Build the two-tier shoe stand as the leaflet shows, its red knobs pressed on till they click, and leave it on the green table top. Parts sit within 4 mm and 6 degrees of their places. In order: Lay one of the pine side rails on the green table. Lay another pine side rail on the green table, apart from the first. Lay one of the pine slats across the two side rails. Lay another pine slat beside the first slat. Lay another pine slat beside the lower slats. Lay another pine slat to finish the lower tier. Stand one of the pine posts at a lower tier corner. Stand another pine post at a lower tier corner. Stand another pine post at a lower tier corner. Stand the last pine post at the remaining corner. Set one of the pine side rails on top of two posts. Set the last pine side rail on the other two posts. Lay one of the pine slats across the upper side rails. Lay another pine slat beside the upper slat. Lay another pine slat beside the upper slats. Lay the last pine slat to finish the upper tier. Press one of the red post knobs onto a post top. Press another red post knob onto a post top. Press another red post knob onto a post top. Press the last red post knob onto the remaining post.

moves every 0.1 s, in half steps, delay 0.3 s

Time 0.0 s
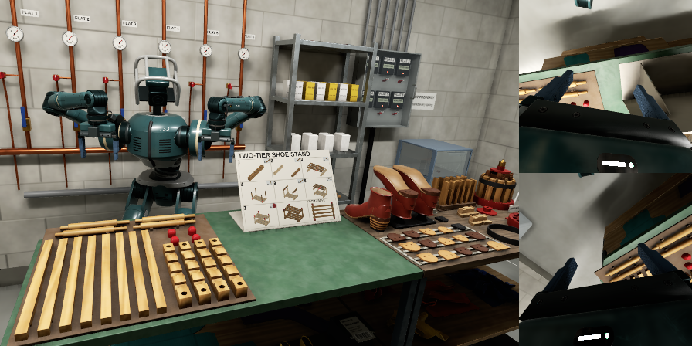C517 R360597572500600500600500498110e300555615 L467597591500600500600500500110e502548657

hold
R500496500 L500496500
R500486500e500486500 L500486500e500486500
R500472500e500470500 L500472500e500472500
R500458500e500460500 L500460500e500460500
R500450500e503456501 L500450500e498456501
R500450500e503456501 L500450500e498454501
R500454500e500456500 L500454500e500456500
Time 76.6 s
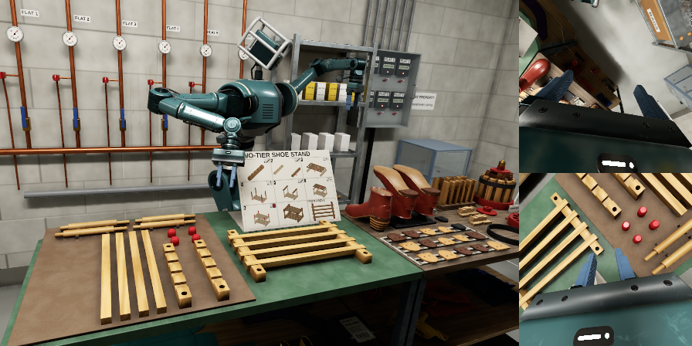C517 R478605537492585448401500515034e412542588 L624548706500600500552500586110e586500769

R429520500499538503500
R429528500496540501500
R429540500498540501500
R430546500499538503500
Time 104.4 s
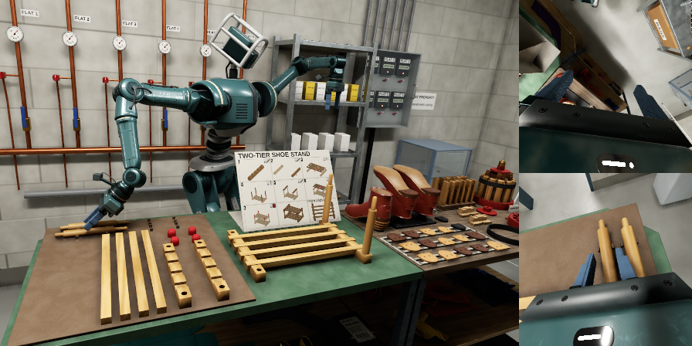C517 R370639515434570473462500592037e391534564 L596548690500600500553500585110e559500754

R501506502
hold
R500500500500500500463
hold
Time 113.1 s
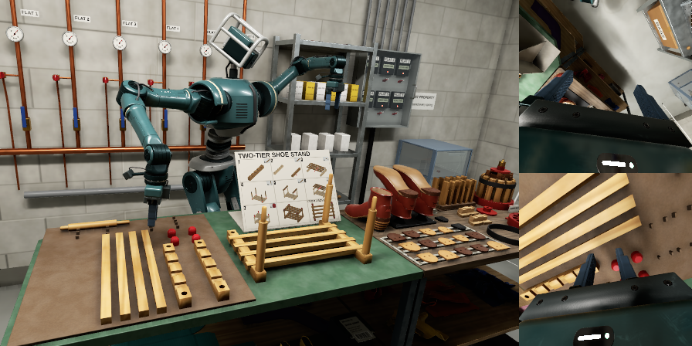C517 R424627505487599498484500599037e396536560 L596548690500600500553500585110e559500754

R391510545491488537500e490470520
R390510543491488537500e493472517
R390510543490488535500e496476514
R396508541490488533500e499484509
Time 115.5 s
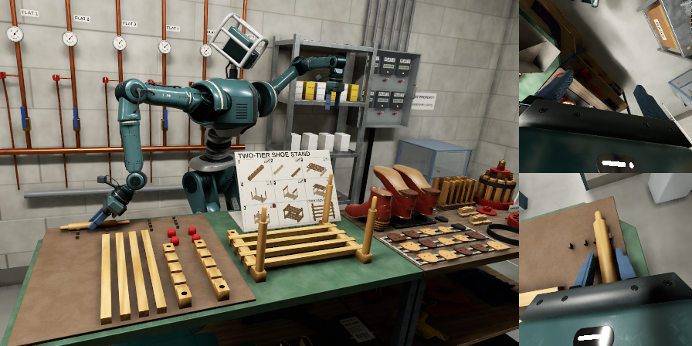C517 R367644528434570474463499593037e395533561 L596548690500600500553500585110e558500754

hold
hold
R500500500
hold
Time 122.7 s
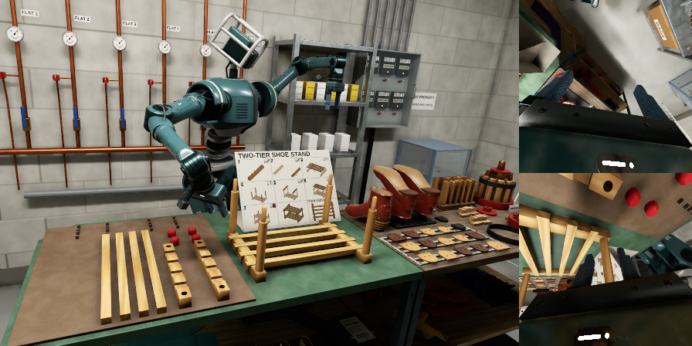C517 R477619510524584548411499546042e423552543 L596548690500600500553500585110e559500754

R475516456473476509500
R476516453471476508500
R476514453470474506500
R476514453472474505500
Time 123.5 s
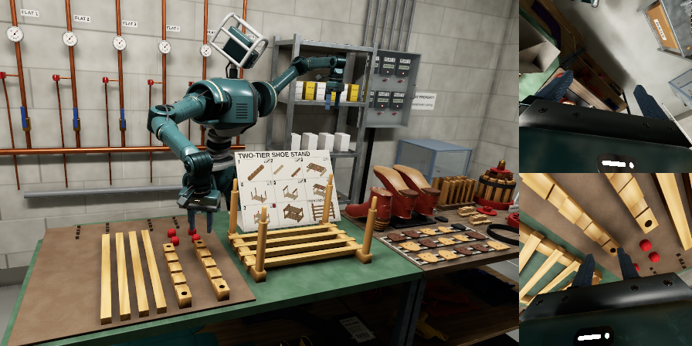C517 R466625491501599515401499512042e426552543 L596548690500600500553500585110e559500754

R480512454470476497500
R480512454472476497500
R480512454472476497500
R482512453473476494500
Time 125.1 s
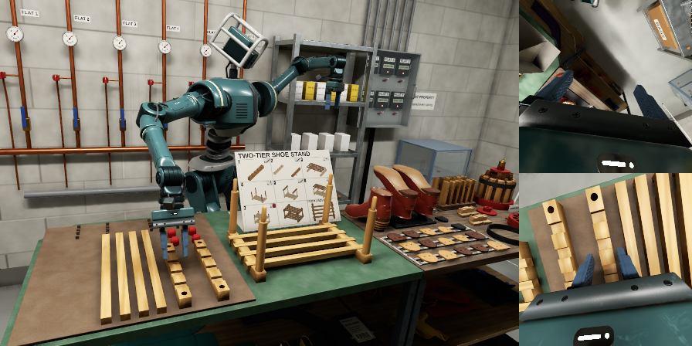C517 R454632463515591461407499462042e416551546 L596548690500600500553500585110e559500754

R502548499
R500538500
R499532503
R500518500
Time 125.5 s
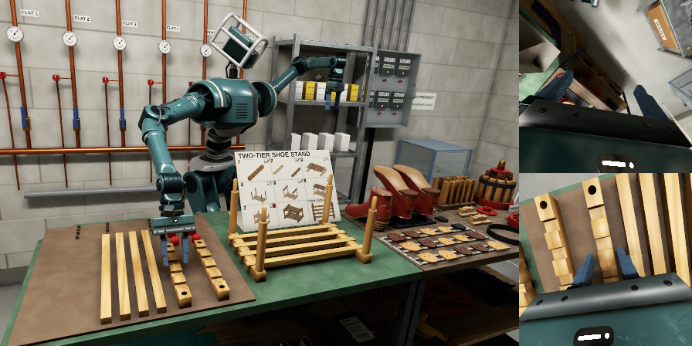C517 R454639463515591461407499462042e419554545 L596548690500600500553500585110e559500754

hold
hold
R500500500500500500460
R500500500500500500460
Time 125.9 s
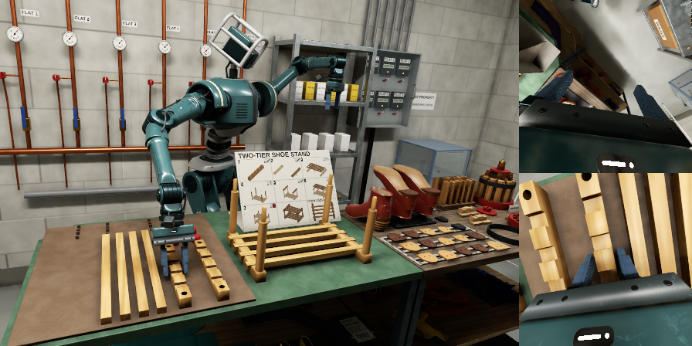C517 R454645463515591461407499462042e422557544 L596548690500600500553500585110e559500754

R500500500500500500462
hold
hold
hold
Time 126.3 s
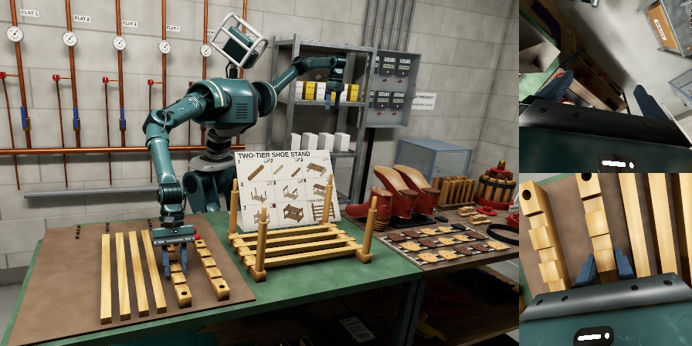C517 R454645463515591461407499462030e423557544 L596548690500600500553500585110e559500754

R501468502
R506436504
R521410512
R541406522
R556406528
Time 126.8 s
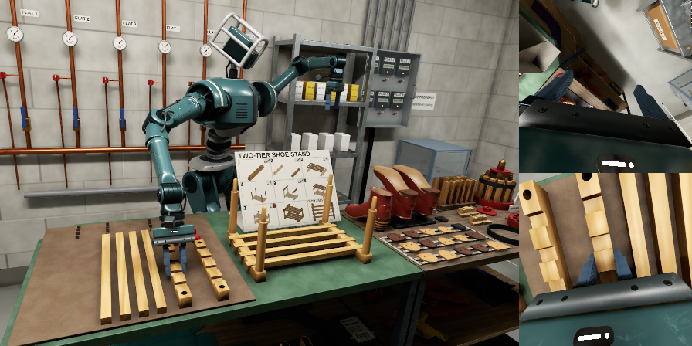C517 R455643463515591461407499462030e422556544 L596548690500600500553500585110e559500754

R563412532
R566414535
R566416535
R566416535
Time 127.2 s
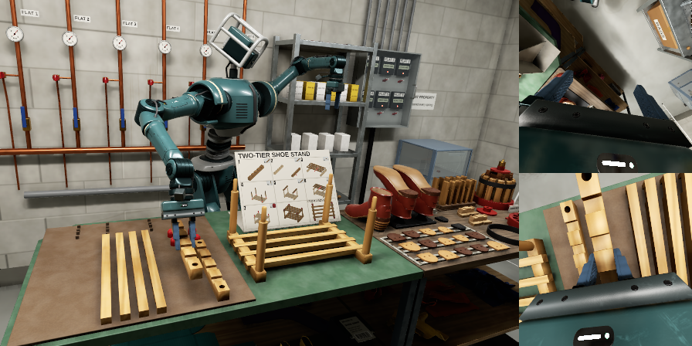C517 R462625467515591461407499463030e414548547 L596548690500600500553500585110e559499754

R568416534
R569416536
R571420537
R576428540
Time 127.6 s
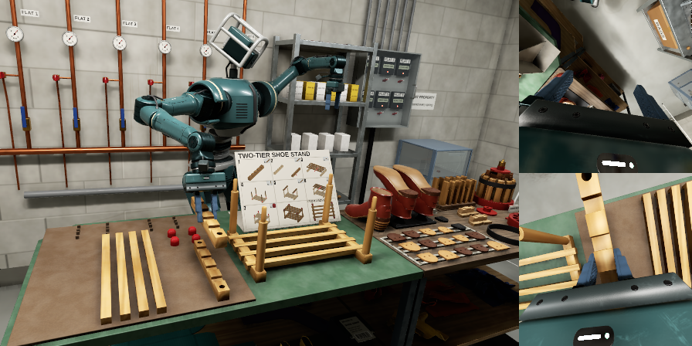C517 R476607474515591461407499463030e414546547 L596548690500600500553500585110e559499754

R583438542
R589452546e558500479
R594464549e565498481
R597478550e574500482
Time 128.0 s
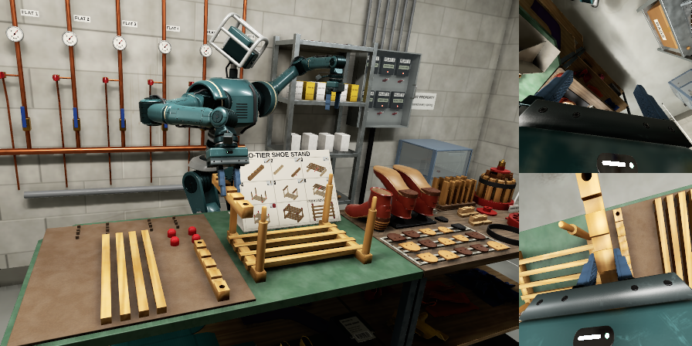C517 R491590482515591461407499463030e420546544 L596548690500600500553500585110e559499754

R599490551e579502484
R602498553e578500489
R600500553e584502493
R600502553e588506498
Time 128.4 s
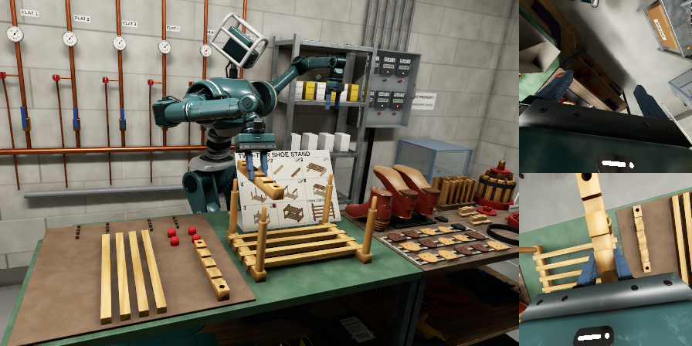C517 R510582492515591461407499463030e433546540 L596548690500600500553500585110e559499754

R599504551e592504503
R601504551e594498509
R599500551
R600500553
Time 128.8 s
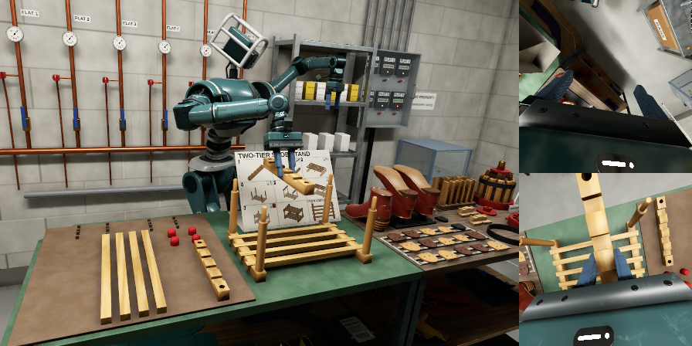C517 R531582503515591461407499463030e451547539 L596548690500600500553500585110e558500754

R600500553
R602502553
R600502553
R599502551
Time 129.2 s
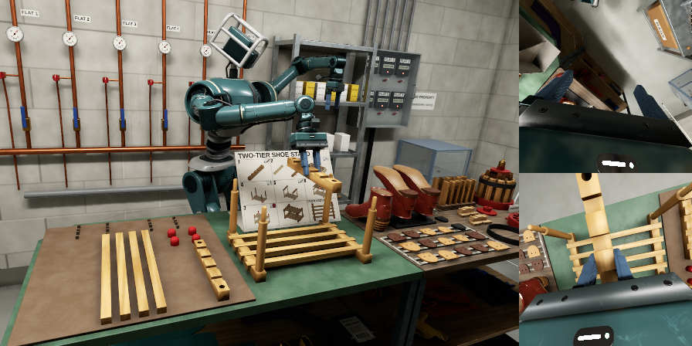C517 R552583514515591461407499463030e470546542 L596548690500600500553500585110e559500754

R594502549
R582512543
R564524534
R538532519
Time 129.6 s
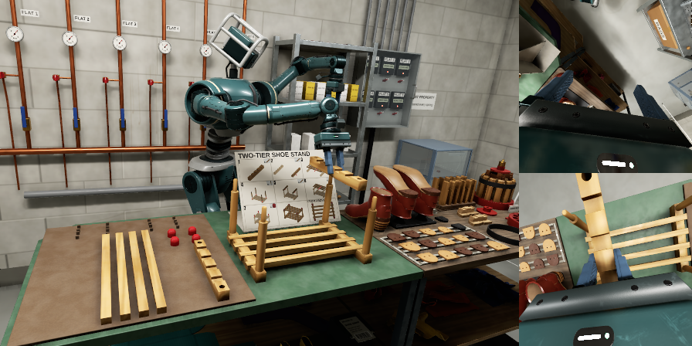C517 R573584524515591461407499463030e491545551 L596548690500600500553500585110e559500754

R517530507
R504522501
R501510502
hold
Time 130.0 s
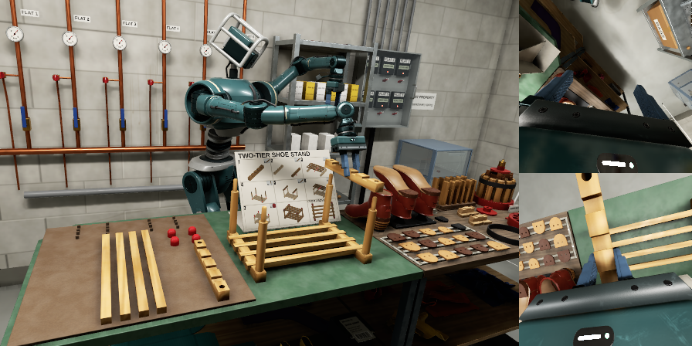C517 R587588532515591461407499463030e504545562 L596548690500600500553500585110e559500754

R500500500500502500500
hold
hold
hold
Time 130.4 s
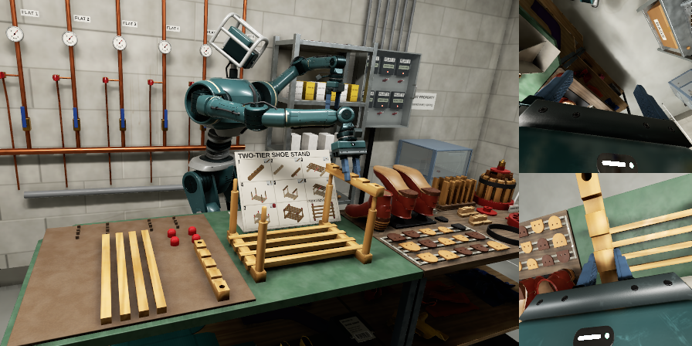C517 R587591532515591461407499463030e504547563 L596548690500600500553500585110e559500754

R500504500
R499508498
R499512498
R500510500
R500510500
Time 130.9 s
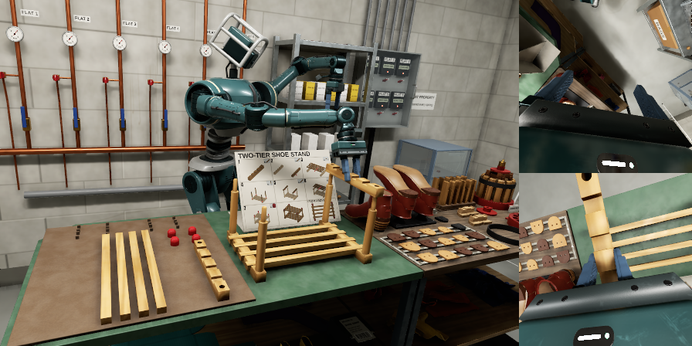C517 R587591532515591461407499463030e505547563 L596548690500600500553500585110e559500754

R500510500
R500512500
R500512500
R500510500
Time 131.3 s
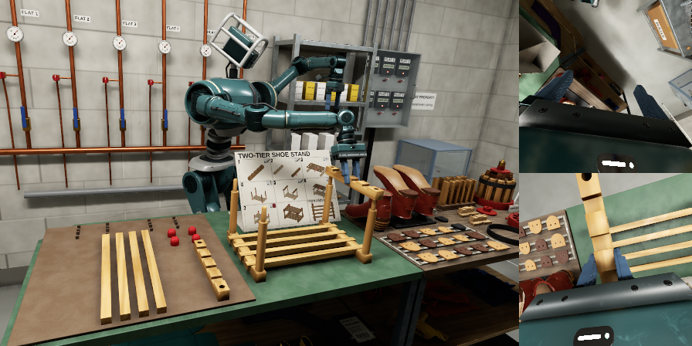C517 R587594532515591461407499464030e505548563 L596548690500600500553500585110e559500754

R500510500
R500510500
R500512500
R500510500
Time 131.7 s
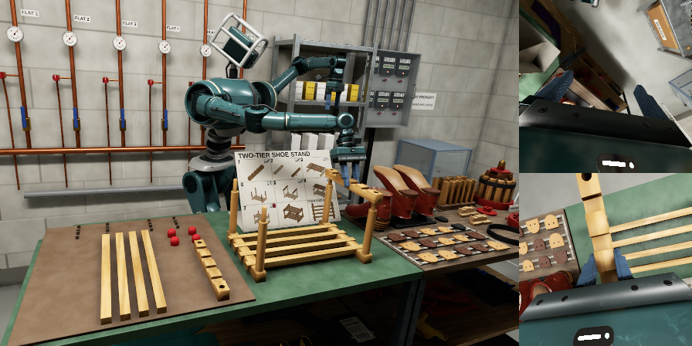C517 R587596532515591461407499463030e505549563 L596548690500600500553500585110e559500754

R498510501
R501510502
R500512500
R500510500
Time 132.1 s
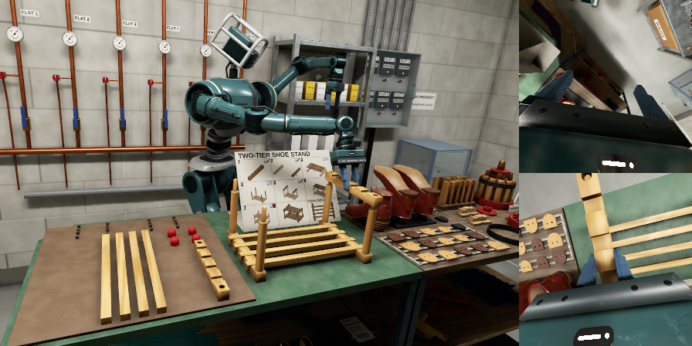C517 R587599532515591461407499464030e505550563 L596548690500600500553500585110e559500754

R500510500
R500510500
R500512500
R500508500
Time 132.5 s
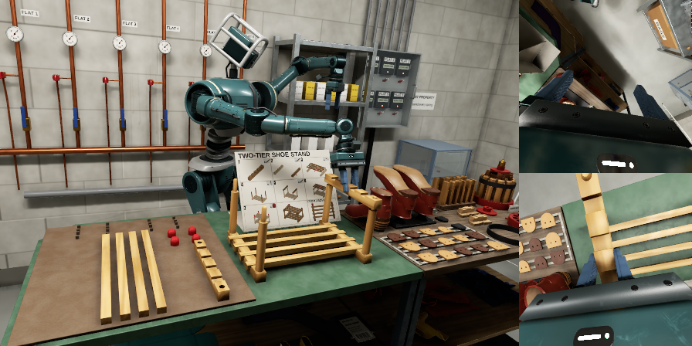C517 R587601532515591461407499464030e505551563 L596548690500600500553500585110e559500754

hold
hold
R501504502500500500512
hold
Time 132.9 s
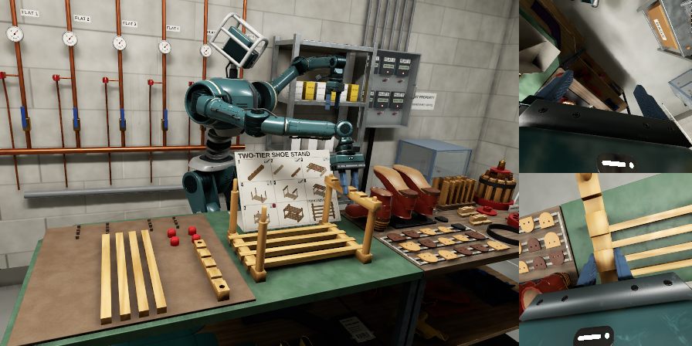C517 R587603532515591461407499464030e505552564 L596548690500600500553500585110e559500754

R500502500
hold
R499492498
R500466500
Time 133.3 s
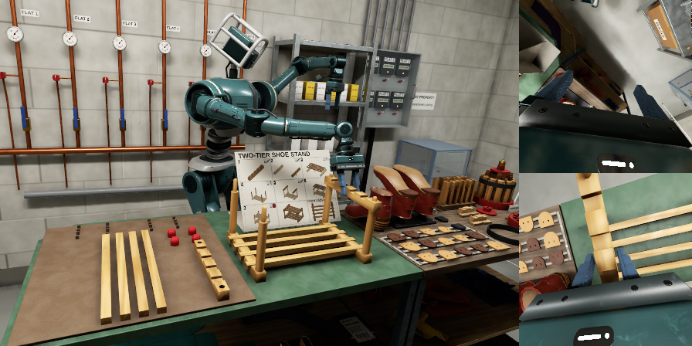C517 R587603532515591461407499464042e505553564 L596548690500600500553500585110e559500754

R493440498
R472428486503500501500
R446436471
R423462458504500501500
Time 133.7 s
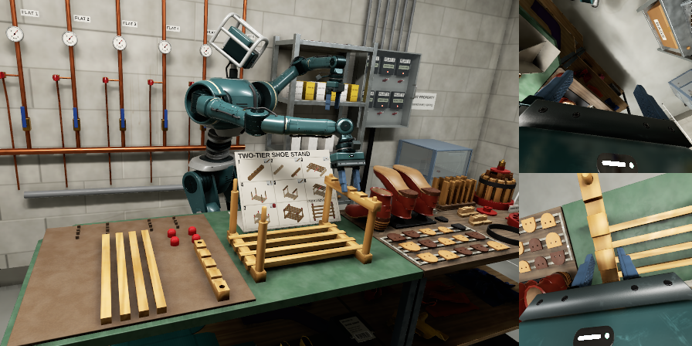C517 R587601532515591461407499464042e505551563 L596548690500600500553500585110e559500754

R410494452505500503500
R405520449505500503500
R408534450505500503500
R410542450505500503500
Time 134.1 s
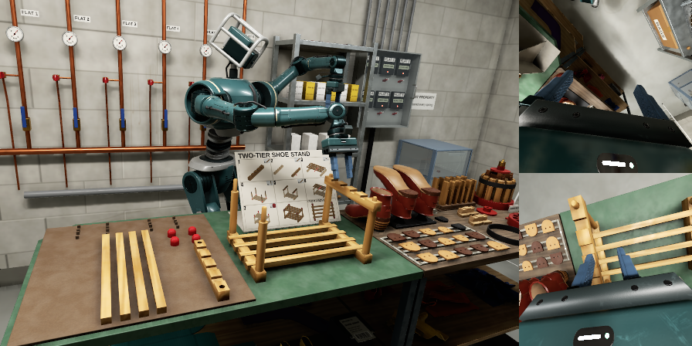C517 R575588525515591462407500463042e495547555 L596548690500600500553500585110e559500754

R412544451505500503500
R411544454505500503500
R411542454505500503500
R410542452505500503500
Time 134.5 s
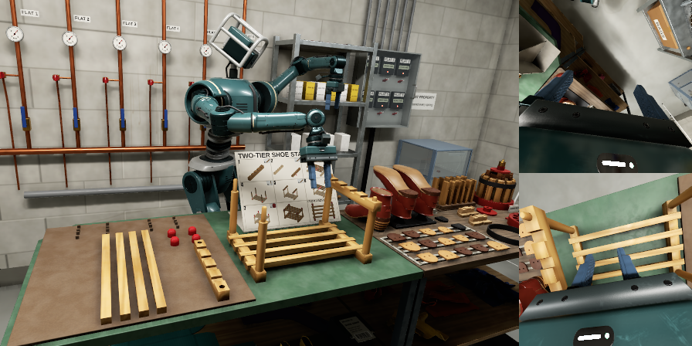C517 R556595515513593466407499463042e477550544 L596548690500600500553500585110e559500754

R412542451505500503500
R412544451505500503500
R411544454
R410542452504500501500
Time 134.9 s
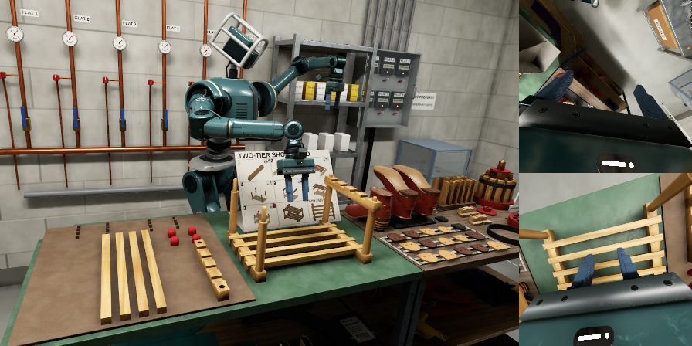C517 R539603506512594468407499463042e460554540 L596548690500600500553500585110e559500754

R410542452505500503500
R410542452505500503500
R411544454505500503500
R410542452
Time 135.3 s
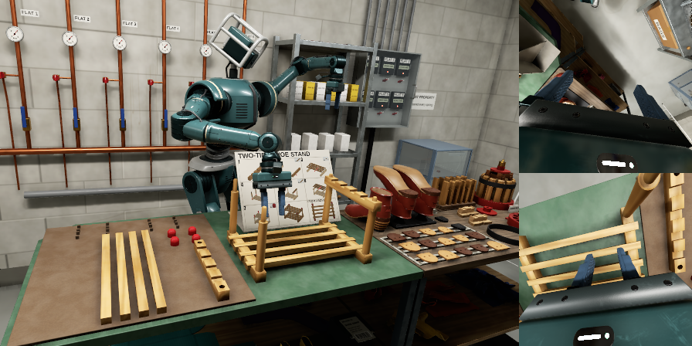C517 R518613495511595472407500463042e445555540 L596548690500600500553500585110e559500754

R412542451504500501500
R412542451505500503500
R413540455
R421536459503500503500
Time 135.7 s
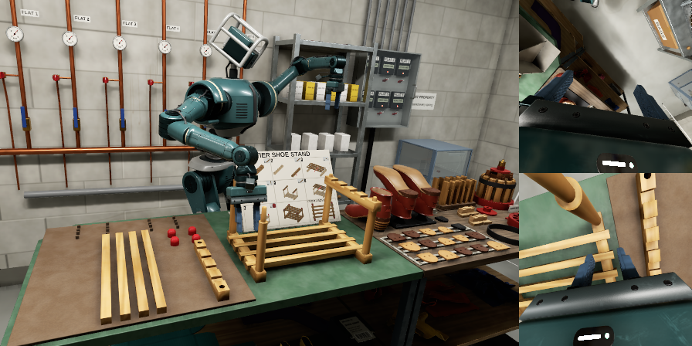C517 R500622485509596475407499463042e435556541 L596548690500600500553500585110e559500754

R434532465
R453524473503500501500
R469516483
R484506490
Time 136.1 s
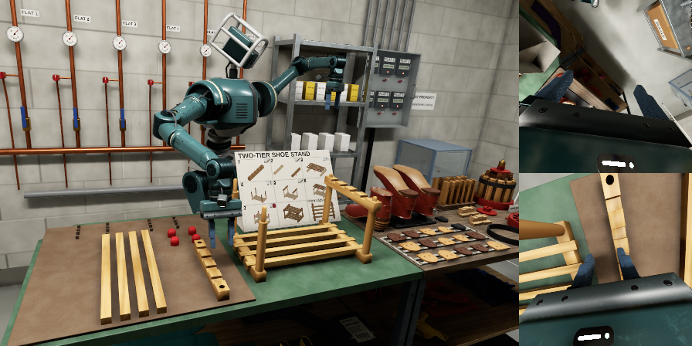C517 R482630476508597478407499463042e430556542 L596548690500600500553500585110e559500754

R492504496
R497502499500500500500
hold
hold
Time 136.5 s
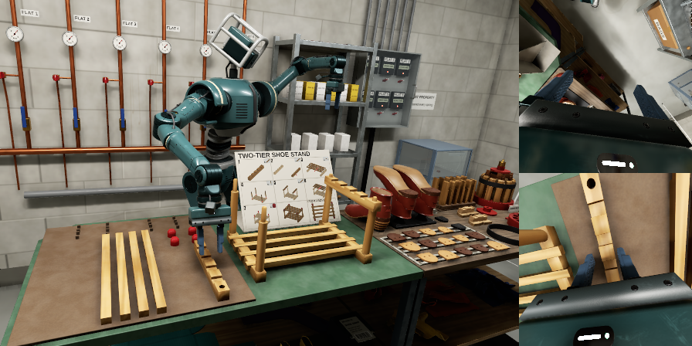C517 R477633473507597479407499463042e430557542 L596548690500600500553500585110e559500754

hold
R501502502
R500518500
R500536500
R500548500
R500546500
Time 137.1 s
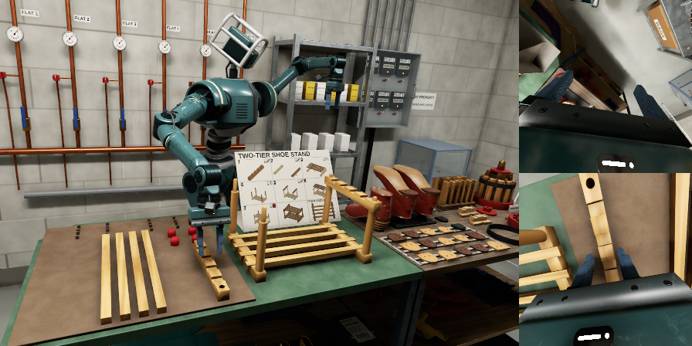C517 R477633473508597479407499463042e430558542 L596548690500600500553500585110e559500754

R500540500
R500530500
R500518500
hold
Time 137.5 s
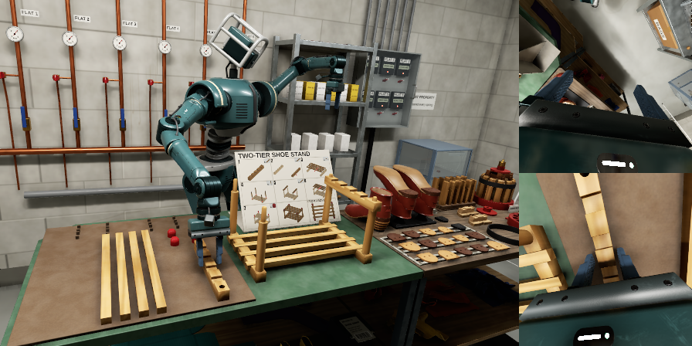C517 R476643473507598479407499463042e433561542 L596548690500600500553500585110e559500754

hold
R500500500500500500460
R500500500500500500460
R500500500500500500463
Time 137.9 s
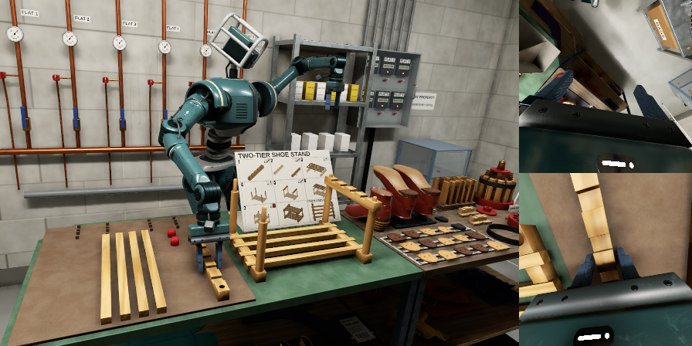C517 R476646473507597479407499463042e435563542 L596548690500600500553500585110e559500754

hold
hold
hold
hold
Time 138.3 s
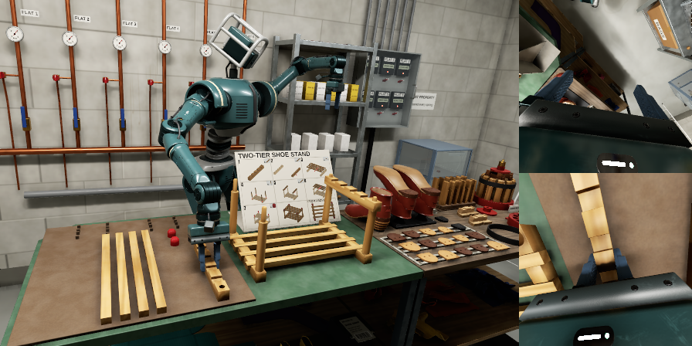C517 R476646473507597479407499463030e435563542 L596548690500600500553500585110e559500754

hold
R503472501
R506442506
R513416513
R520406523
R526400527
R526402527
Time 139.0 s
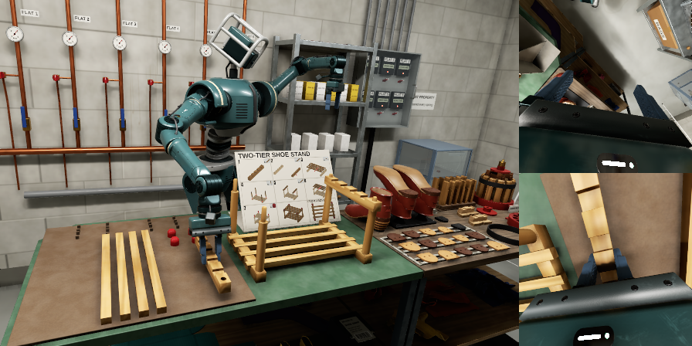C517 R477638473507597479407499463030e432561542 L596548690500600500553500585110e559500754

R526402527
R527402529
R527402529
R527404529
